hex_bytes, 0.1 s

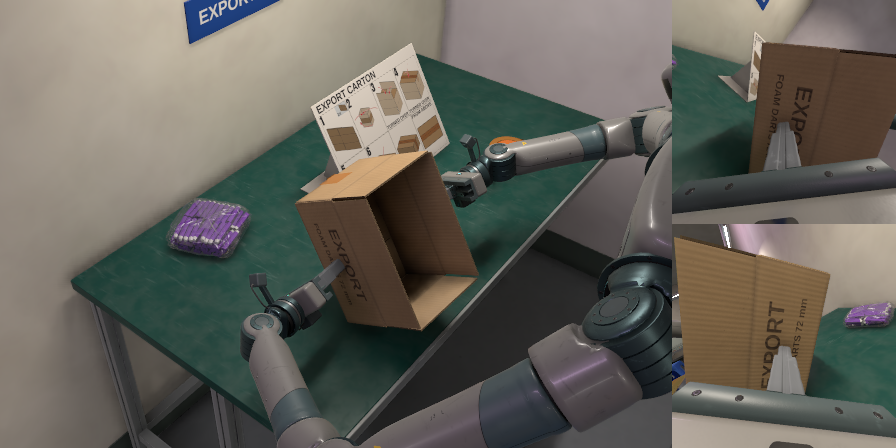R 157 1031 1255, -82 15 -55, -41 52 75, 0. L 2 1032 1094, 50 15 85, 62 -75 -24, 0. Base. Camera 1204, 0 64 77, 100 0 0

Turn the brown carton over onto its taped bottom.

7E181880C7AE7AD8E0FFF7E97E080A85D7D0728FF3800800800
